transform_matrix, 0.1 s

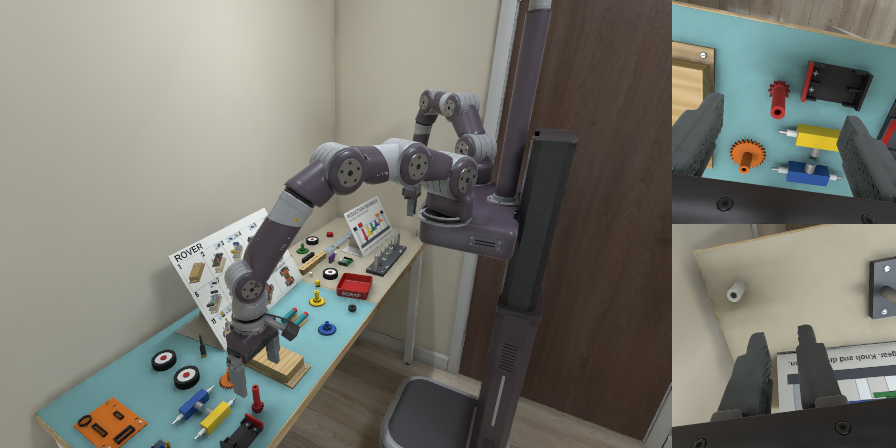R 328 -416 134, 1 1 -100, 0 100 1, 24. L 315 636 125, 0 -1 -100, 1 100 -1, 90. Base. Camera -103 1026 684, 46 -80 -38, -87 -49 -1
right matrix: -1.000 0.000 0.006 0.328 0.000 1.000 0.007 -0.416 -0.006 0.007 -1.000 0.134; gripper: 0.024
left matrix: -1.000 0.008 0.004 0.315 0.008 1.000 -0.006 0.636 -0.004 -0.006 -1.000 0.125; gripper: 0.090
base: 0.000 0.000 0.000

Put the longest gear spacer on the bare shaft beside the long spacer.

right matrix: -1.000 -0.001 0.000 0.308 -0.001 1.000 -0.003 -0.453 0.000 -0.003 -1.000 0.136
left matrix: -1.000 0.008 0.003 0.315 0.008 1.000 -0.006 0.636 -0.003 -0.006 -1.000 0.125
